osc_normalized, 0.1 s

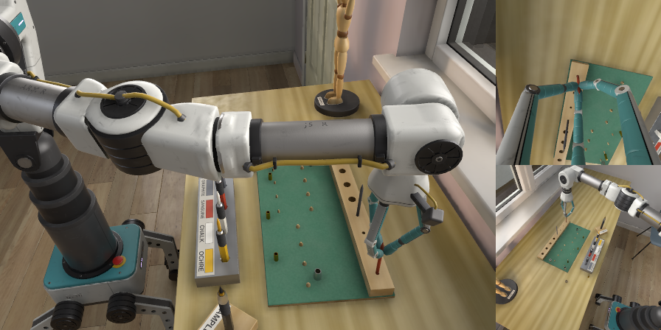R 739 -458 847, 0 0 -100, -92 39 0, 2, tips 0 -6 199, 7 4 199, -6 4 199. Base. Camera 499 -843 1411, 4 76 -65, 99 -12 -8

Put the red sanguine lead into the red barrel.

[0.004, 0.001, 0.031, 0.000, 0.000, 0.000, 1.00, 0.000, 0.000, 0.000, 0.000, 0.000, 0.000, 0.000, 0.000, 0.000, 0.000, 0.000, 0.000]
